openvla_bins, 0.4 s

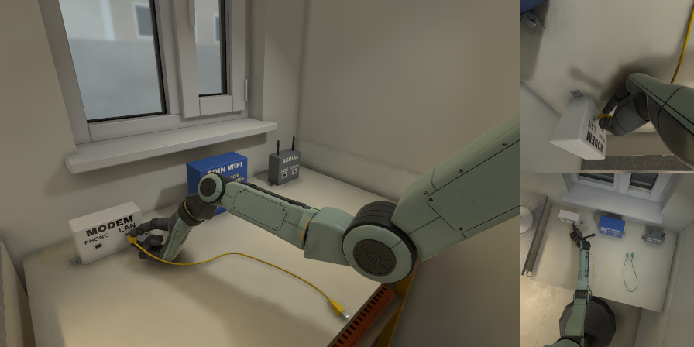R -310 164 668, -99 5 14, 7 98 18, 0, tips 19 42 148, 22 69 150, 8 54 75, -14 52 68. Base. Camera 472, 3 -91 -40

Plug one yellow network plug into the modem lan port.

124 126 132 128 128 128 1 128 129 128 128 127 127 128 128 128 128 128 128 128 128 128
